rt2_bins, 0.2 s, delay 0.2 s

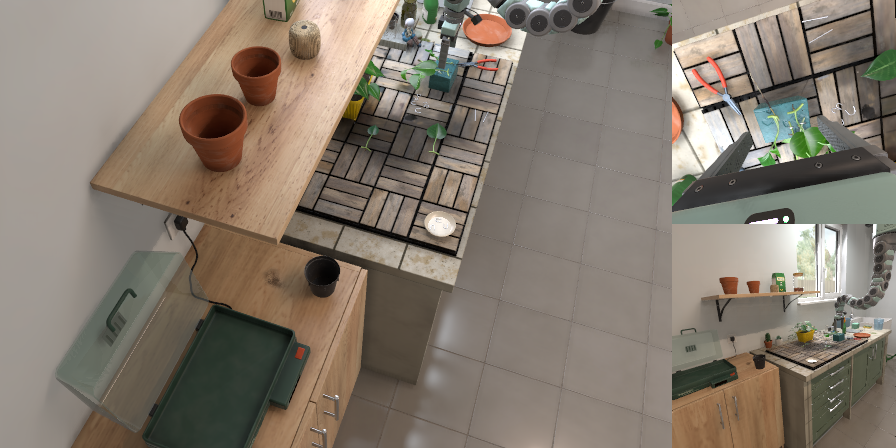R 499 -41 125, 1 0 -100, 5 100 0, 110. Base. Camera 266 1700 1510, 20 -55 -81, -94 -34 0

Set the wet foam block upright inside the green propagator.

0 127 128 118 128 128 128 0 128 128 128
